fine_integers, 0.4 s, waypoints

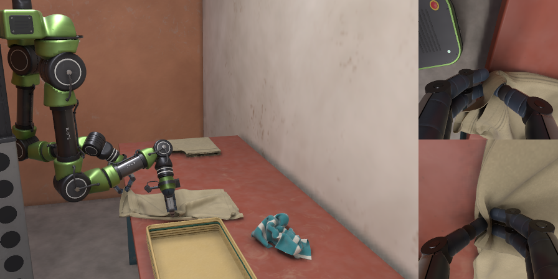R 419 -286 826, 14 -2 -99, 43 90 5, 2, tips 0 -9 143, 12 11 145, -12 9 145. L 345 -23 844, 15 -11 -98, 97 -19 17, 0, tips 0 5 142, 12 -8 145, -12 -8 145. Base. Camera -295 -1588 1539, 54 80 -28, 83 -56 0
41888,-28624,82563,6643,29235,246,170,0,-880,14257,1151,1061,14495,-1152,940,14467,34468,-2338,84361,22937,18704,689,0,0,549,14182,1152,-756,14483,-1152,-820,14493,0,0,0

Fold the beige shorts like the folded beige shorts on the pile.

41869,-28849,82747,6639,29155,257,2673,0,-2649,14570,1151,2511,14709,-1152,2508,14662,34486,-2284,84355,22935,18711,691,9,0,-768,13460,1151,423,13932,-1151,538,13868,-4,7,6
